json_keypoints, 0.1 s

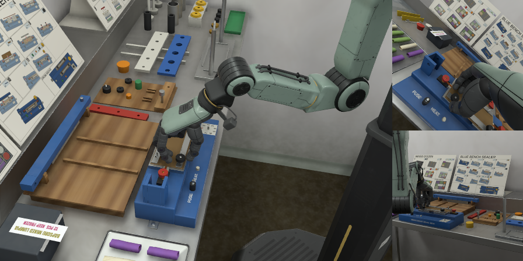R 241 417 98, 0 -1 -100, 66 75 -1, 33, tips 20 30 149, 31 82 150, 8 82 150, -13 48 79. Base. Camera -379 912 855, 57 -50 -65, -63 -77 4
{"arm": {"points": [241.8, 417.9, 218.3, 224.0, 397.1, 98.5, 258.9, 436.9, 98.0], "thumb": [19.9, 30.1, 148.5], "index": [31.0, 82.1, 149.8], "middle": [8.4, 82.2, 150.0], "ring": [-13.3, 48.3, 79.2]}, "base": [0.0, 0.0, 0.000]}

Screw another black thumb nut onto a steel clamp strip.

{"arm": {"points": [241.8, 415.4, 219.2, 229.8, 392.1, 99.1, 253.1, 439.6, 99.2], "thumb": [20.0, 30.4, 148.3], "index": [30.9, 82.3, 150.0], "middle": [8.4, 82.4, 149.2], "ring": [-13.3, 48.3, 79.3]}}
